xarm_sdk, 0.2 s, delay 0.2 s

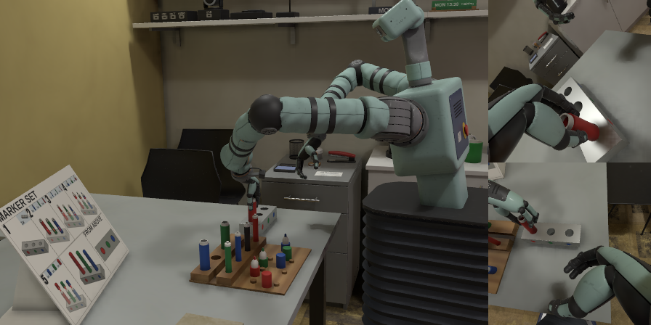R 395 1 172, -46 62 -64, 77 -8 -63, 44, tips 13 11 104, 20 68 105, 6 67 105. L 515 165 91, -1 3 -100, -17 98 3, 20, tips 13 -20 105, 20 -52 106, 5 -53 105. Base. Camera -231 1541 610, 48 -85 -24, -88 -48 -3
right.set_servo_cartesian([394.5, 1.4, 171.7, -135.5, -26.0, 60.5])
right.set_gripper_position(464)
right.move_thumb(12.8, 11.0, 104.4)
right.move_index(19.9, 67.8, 105.1)
right.move_middle(5.7, 67.4, 104.9)
left.set_servo_cartesian([514.7, 165.3, 90.6, 178.4, -0.6, -170.1])
left.set_gripper_position(208)
left.move_thumb(12.9, -20.5, 105.0)
left.move_index(19.6, -52.4, 105.7)
left.move_middle(5.0, -53.2, 105.2)
base.move(0.0, 0.0, 0.0)

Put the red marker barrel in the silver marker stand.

right.set_servo_cartesian([394.3, 1.6, 171.8, -135.5, -26.0, 60.6])
right.set_gripper_position(458)
right.move_thumb(12.9, 11.7, 105.0)
right.move_index(19.8, 67.9, 104.8)
right.move_middle(5.5, 66.7, 105.4)
left.set_servo_cartesian([514.6, 165.5, 81.8, 178.4, -0.5, -170.1])
left.set_gripper_position(53)
left.move_thumb(12.5, -27.6, 103.2)
left.move_index(19.2, -49.0, 104.7)
left.move_middle(4.9, -49.2, 103.6)
base.move(0.0, -0.1, 0.0)
